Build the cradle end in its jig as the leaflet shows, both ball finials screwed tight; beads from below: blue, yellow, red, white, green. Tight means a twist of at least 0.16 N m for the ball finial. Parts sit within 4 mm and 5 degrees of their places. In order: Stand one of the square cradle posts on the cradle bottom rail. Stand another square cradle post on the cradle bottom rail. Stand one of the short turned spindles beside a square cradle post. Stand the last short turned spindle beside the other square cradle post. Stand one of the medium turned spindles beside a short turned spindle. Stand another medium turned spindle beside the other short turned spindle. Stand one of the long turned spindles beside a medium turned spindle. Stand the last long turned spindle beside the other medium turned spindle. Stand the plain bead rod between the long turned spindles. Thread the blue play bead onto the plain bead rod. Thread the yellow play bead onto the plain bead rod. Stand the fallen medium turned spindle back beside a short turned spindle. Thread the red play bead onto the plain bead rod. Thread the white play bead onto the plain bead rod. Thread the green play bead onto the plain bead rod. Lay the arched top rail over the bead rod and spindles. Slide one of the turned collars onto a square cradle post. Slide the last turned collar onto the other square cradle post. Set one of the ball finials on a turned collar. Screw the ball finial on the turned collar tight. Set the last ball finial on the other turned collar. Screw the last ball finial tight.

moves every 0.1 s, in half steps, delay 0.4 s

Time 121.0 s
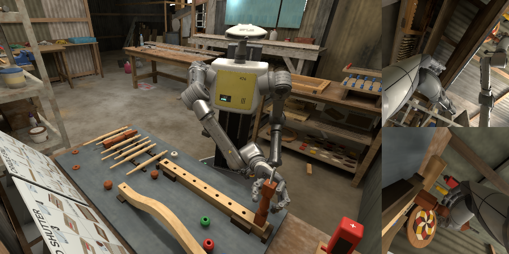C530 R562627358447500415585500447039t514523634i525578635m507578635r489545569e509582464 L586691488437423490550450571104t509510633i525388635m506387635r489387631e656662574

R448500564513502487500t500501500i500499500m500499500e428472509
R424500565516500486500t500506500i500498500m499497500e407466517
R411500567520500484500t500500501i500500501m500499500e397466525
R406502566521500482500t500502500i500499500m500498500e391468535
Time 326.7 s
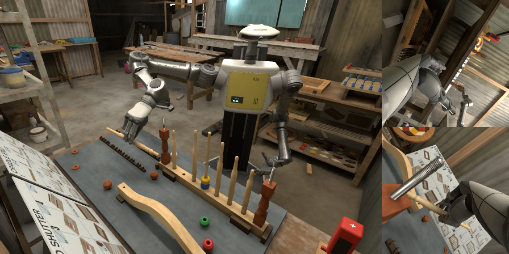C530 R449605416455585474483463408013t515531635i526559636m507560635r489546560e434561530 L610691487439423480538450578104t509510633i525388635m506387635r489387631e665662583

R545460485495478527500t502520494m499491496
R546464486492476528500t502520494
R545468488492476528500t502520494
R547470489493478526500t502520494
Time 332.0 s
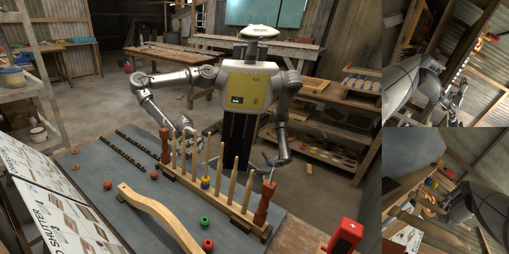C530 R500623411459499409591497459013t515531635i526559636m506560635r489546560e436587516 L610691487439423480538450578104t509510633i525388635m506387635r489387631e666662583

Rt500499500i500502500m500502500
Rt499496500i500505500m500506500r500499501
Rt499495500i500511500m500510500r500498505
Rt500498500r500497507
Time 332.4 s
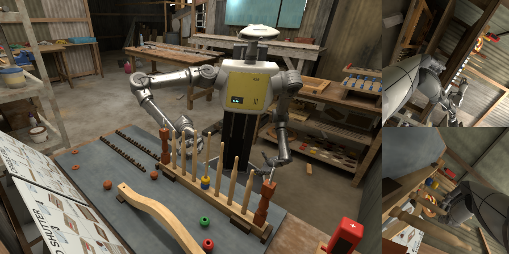C530 R500623411459499409591497459017t515529635i526561636m506562635r489546560e436587516 L610691487439423480538450578104t509510633i525388635m506387635r489387631e665662583

Rt500501500r500498507
Rt501503500r500500506
Rt501504500i499500500r500500504
hold
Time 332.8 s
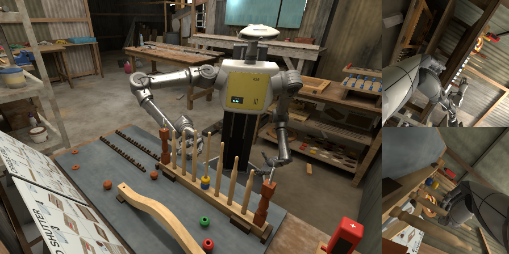C530 R500623411459499409591497459029t514525635i526569636m506570635r489545563e436587516 L610691487439423480538450578104t509510633i525388635m506387635r489387631e665662583

hold
hold
R502498504
R503498507e502494497
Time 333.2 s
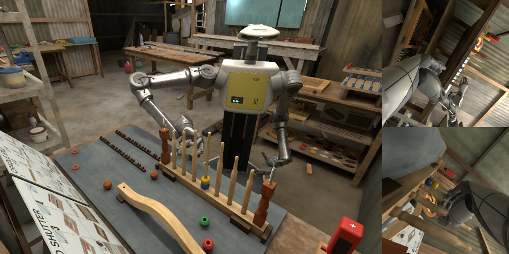C530 R500623411459499409591497459028t515528635i526572636m506572635r489543571e436587516 L610691487439423480538450578104t509510633i525388635m506387635r489387631e665662583

R505498510
R508498514
R510500525
R515496533502500501500t500499500i500501500m500501500
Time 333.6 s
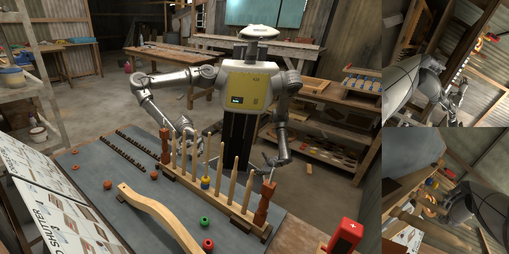C530 R500623412459499409591497459027t515529635i525572636m506572635r489543571e436586516 L610691487439423480538450578104t509510633i525388635m506387635r489387631e665662583

R524488529502498501500t499496500i500504500m500504500
R536476518504496500500t499492500i500508500m500508500
R550456496510492499500t499492499i500508500m500509500
R562438473513488499500m500506500e513456461
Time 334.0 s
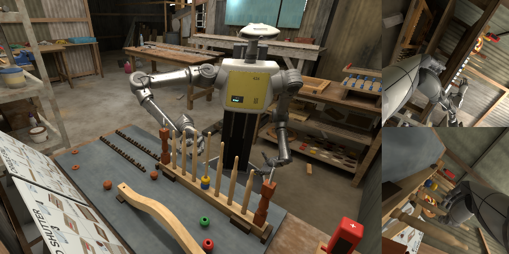C530 R501623416459499409591497459027t515529635i525572636m506572635r489543571e435586518 L610691487439423480538450578104t509510633i525388635m506387635r489387631e665662583

R569428461515486498500
R571426457518486497500t500499500
R571424457518486497500
R570424456517486499500e535428449
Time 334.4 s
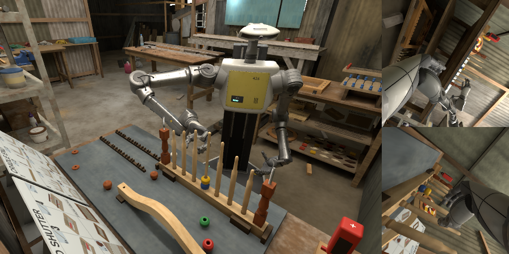C530 R510617417463505407593499463044t514521634i525580636m507581635r489543571e437581513 L610691487439423480538450578104t509510633i525388635m506387635r489387631e665662583

R568424455517486499500e540422452
R566426454517486496500e544422457
R557432446519486496500e546424460
R546440437521484497500
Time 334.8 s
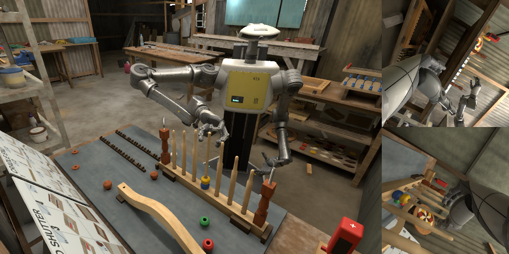C530 R526601407473518405596501473046t513520634i525582636m507582635r489543571e443567501 L610691487439423480538450578104t509510633i525388635m506387635r489387631e665662583

R530448426523480498500
R514456417525478497500
R501464408527480495500
R492472410527482495500
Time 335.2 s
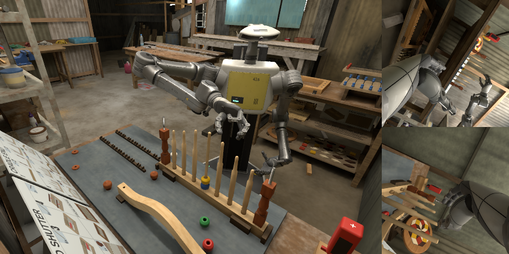C530 R540587395484531406599503484046t513520634i525582636m507582635r489543571e453550492 L610691487439423480538450578104t509510633i525388635m506387635r489387631e665662583

R491478431520486498500
R493482458513490499500
R496492483
hold
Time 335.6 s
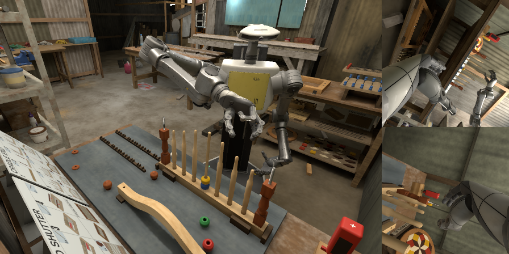C530 R543580376499549413600502500046t513520634i525582636m507582635r489543571e469533485 L610691487439423480538450578104t509510633i525388635m506387635r489387631e665662583

hold
hold
hold
hold
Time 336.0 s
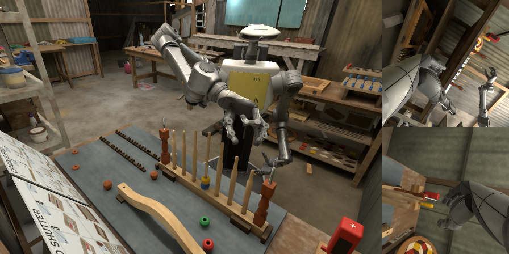C530 R542577368505556418600500506046t513520634i525582636m507582635r489543571e477527482 L610691487439423480538450578104t509510633i525388635m506387635r489387631e665662583

hold
hold
R501500503
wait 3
B504498500
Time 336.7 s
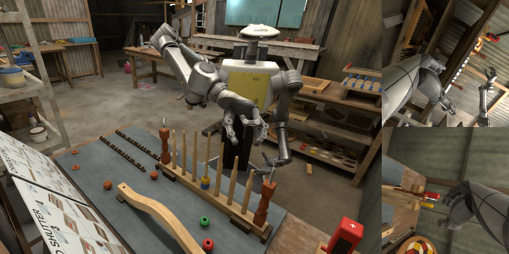C530 R542577368505556417600500506046t513520634i525582636m507582635r489543571e477528482 L610691487439423480538450578104t509510633i525388635m506387635r489387631e665662583

B514492500
B527485500
B539479499
B546475499
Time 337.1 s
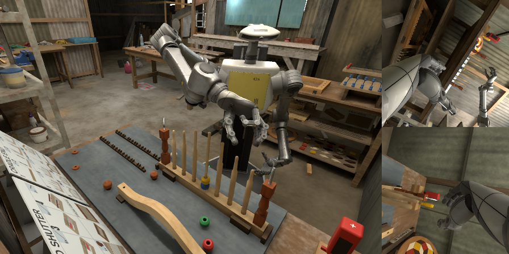C530 R542577368505556417600501506046t513520634i525582636m507582635r489543571e476528482 L610691487439423480538450578104t509510633i525388635m506387635r489387631e665662583

B546474500
B542477500
R504492509 B533482499
B519489499
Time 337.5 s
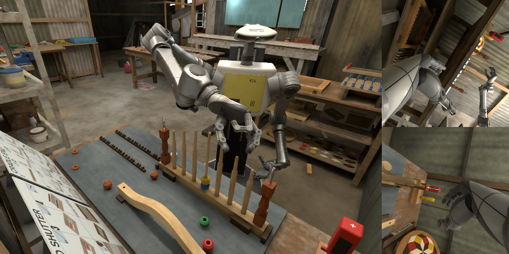C530 R530578354504556417600500506046t513520634i525582636m507582635r489543571e465528468 L598691473439423480538450578104t509510633i525388635m506387635r489387631e654662569

hold
hold
hold
hold
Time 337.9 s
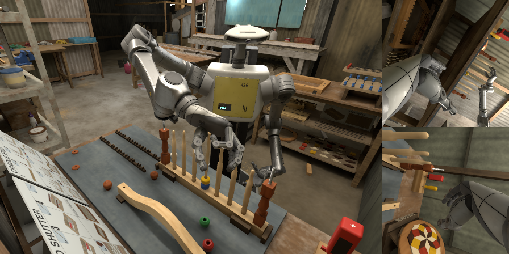C530 R518578341505556418600500506046t513520634i525582636m507582635r489543571e454527457 L587691460439423480538450578104t509510633i525388635m506387635r489387631e643662557

hold
hold
hold
hold
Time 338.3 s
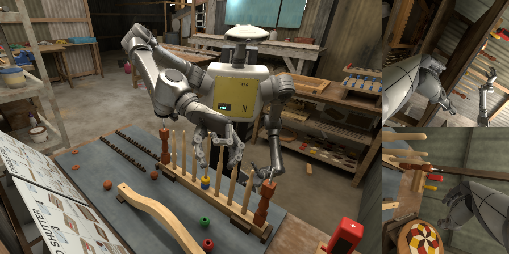C530 R519577342504556417600501506046t513520634i525582636m507582635r489543571e454528456 L588691461439423480538450578104t509510633i525388635m506387635r489387631e643662557

hold
hold
hold
hold
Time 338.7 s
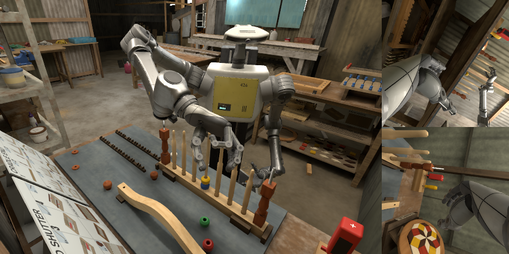C530 R519577342505556417600500506046t513520634i525582636m507582635r489543571e454528456 L587691461439423480538450578104t509510633i525388635m506387635r489387631e643662557

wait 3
Ri500501500
Rt499495501i499507501m500493497
Rt497486502i496517502m499477483
Rt496477500i495523500m499467462
Rt497477498i494522497m500475455
Ri495513497m501490466
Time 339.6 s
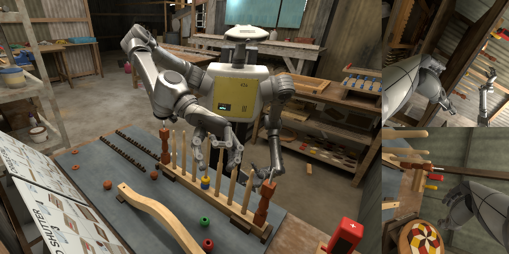C530 R519578342505556417600500506047t513519634i525582636m507582635r489543571e454528456 L587691461439423480538450578104t509510633i525388635m506387635r489387631e643662557

Rt499493498m501497487
Rm501500494
Ri499500500
hold
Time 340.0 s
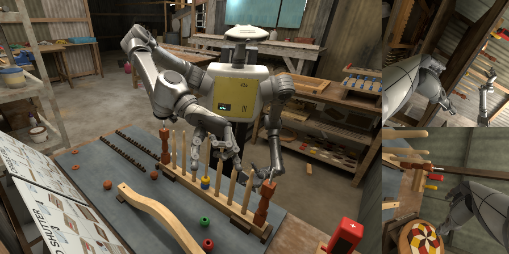C530 R519578342505556417600500506069t509494634i519610635m506547591r489543571e454528456 L587691461439423480538450578104t509510633i525388635m506387635r489387631e643662557

R501500503t501505501i500494501
R501512503t501508501i500491501
R501532503t502510501i500490501
R499562502t502510500i500490500
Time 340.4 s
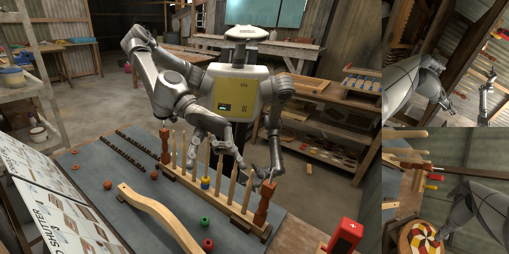C530 R519578342505556417600500506073t509490633i516612634m507547580r489543571e454528456 L587691461439423480538450578104t509510633i525388635m506387635r489387631e643662557

R499586502t502510500i500490500
R499602502t502510500i500490500
R500606500t502511500i500490500
R501606503t502511500i500489500
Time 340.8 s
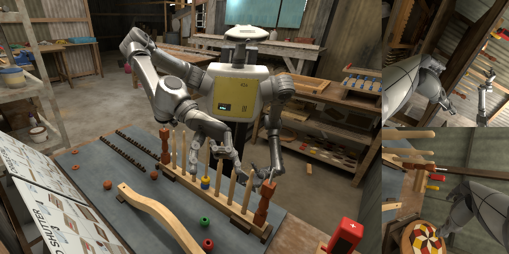C530 R519585342504556417600500506056t511502634i516600636m507547580r489543571e451534454 L587691461439423480538450578104t509510633i525388635m506387635r489387631e643662557

R501606503t500501500i500498500
R501606503t500507499i500493499m500500498r500500499
R499606502t500499500i500498500m499500500r500500501
R499600502t500502500m500500501
